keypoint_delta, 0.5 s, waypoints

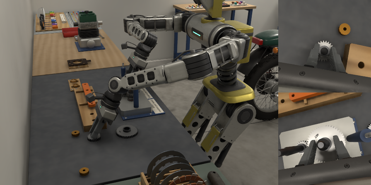R -62 545 1315, -48 87 -15, -29 0 96, 41. L -178 622 988, -48 87 -14, -28 0 96, 25. Base. Camera 648, -1 42 91, 100 1 0

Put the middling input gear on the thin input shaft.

R514431550541500472501500452 L526433548506499477492499524
